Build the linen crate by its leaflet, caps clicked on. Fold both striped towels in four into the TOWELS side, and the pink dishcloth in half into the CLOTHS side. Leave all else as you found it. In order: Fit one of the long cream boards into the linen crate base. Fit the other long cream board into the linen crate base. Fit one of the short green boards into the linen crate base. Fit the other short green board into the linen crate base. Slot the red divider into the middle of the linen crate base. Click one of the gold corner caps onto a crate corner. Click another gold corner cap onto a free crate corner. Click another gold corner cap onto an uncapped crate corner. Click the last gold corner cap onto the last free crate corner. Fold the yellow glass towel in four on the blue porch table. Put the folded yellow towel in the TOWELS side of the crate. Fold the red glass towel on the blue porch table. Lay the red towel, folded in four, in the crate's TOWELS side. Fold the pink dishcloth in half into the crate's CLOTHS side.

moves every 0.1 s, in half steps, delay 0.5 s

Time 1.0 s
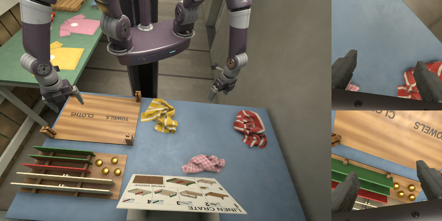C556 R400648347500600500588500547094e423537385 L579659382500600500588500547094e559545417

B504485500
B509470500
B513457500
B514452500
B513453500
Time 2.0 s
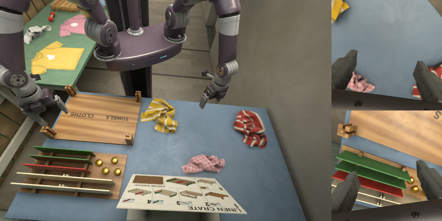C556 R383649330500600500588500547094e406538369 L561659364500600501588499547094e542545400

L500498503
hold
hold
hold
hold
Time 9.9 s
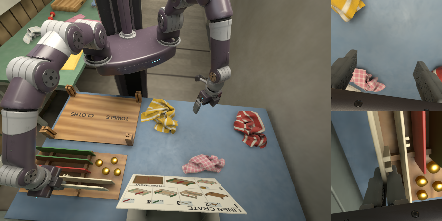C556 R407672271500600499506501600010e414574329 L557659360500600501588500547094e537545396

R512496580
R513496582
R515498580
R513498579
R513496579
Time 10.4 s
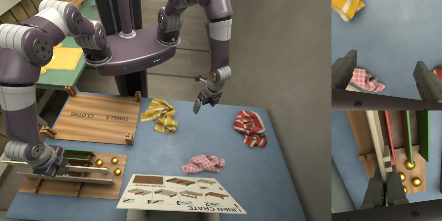C556 R410668289500600500506500600010e416559338 L557659361500600500588500547094e537545396

R512496580
R512498580
R513498579
R512498574
R508510552
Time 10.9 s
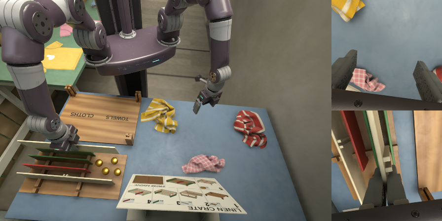C556 R413668311500600500506500600010e417550347 L557659361500600500588500547094e537545396

R503520524
R499514508
hold
R500498503
hold
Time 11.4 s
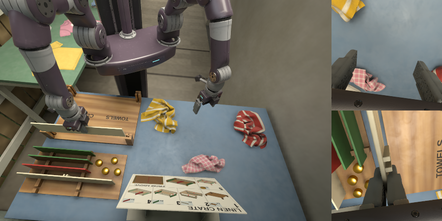C556 R416668332500600500506500600010e419546354 L557659361500600500588500547094e537545396

hold
R500500503500500503500
R497504503
R495508504500500506500
R494510505499498508500
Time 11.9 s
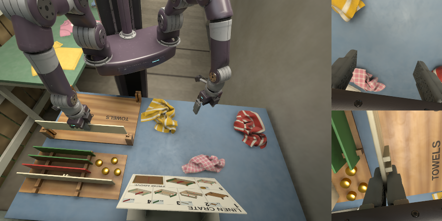C556 R416671333500600501506499600010e419547353 L557659360500600500588500547094e537545396

R495512504498498507500
R497514503498500504500
R497512503500500503500
R498508501
hold
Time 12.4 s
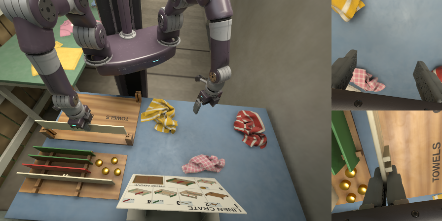C556 R416673334496600501506499600010e420549353 L557659360500600500588500547094e537545396

hold
hold
R501500504
R500502503
R500504503
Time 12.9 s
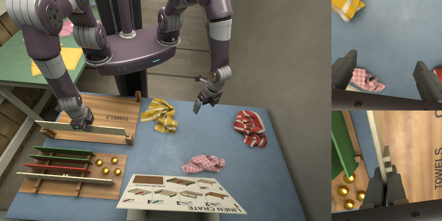C556 R415676334494600501505500600010e420553353 L557659360500600500588500547094e537545396

R500508503
R500508500498500501500
R500508500
R500508503
R500508503
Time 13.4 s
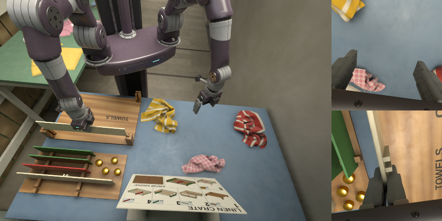C556 R415677334494600501505500600010e420554352 L557659361500600500588500547094e537545396

R500508503
R500508503
R500508503
R500508503
R500508503
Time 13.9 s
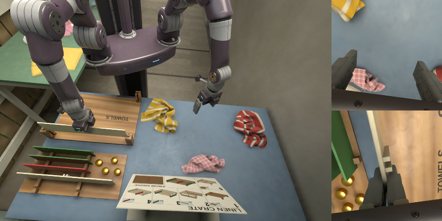C556 R415681334493600500505500600010e420557352 L557659361500600500588500547094e537545396

R500508503
R500508503
R500508503
R500508503
R500510503
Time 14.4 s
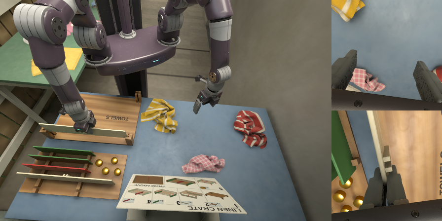C556 R415684334493600500505500600010e420559351 L557659361500600500588500547094e537545396

R500510503
R500508503
R500508503
R500508503
R500508503
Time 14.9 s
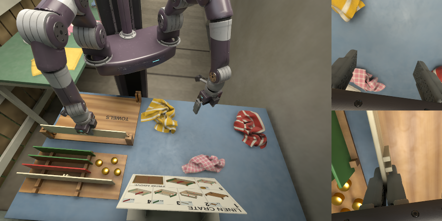C556 R415687334493600500505500600010e420562351 L557659361500600500588500547094e537545396

R501508502
R501508502
R500508503
R500508503
R500510503
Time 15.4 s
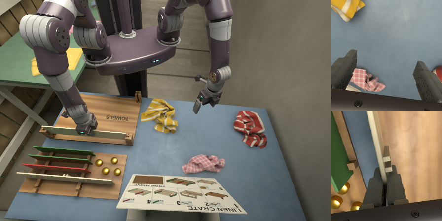C556 R415690334493600500505500600010e420565351 L557659360500600500588500547094e537545396

R500510503
R500508503
R500508503
R500508503
R500508503
